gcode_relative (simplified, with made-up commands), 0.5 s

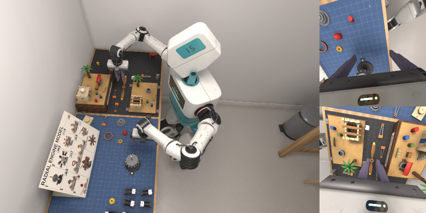R 410 -330 169, 0 0 -100, 91 -41 0, 24. L 402 154 91, 0 0 -100, -88 47 0, 128. Base. Camera 538 615 1314, -23 -48 -85, -93 37 4

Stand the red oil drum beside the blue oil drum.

T2 G91 G1 X-0.1 Y-0.6 Z-11.2
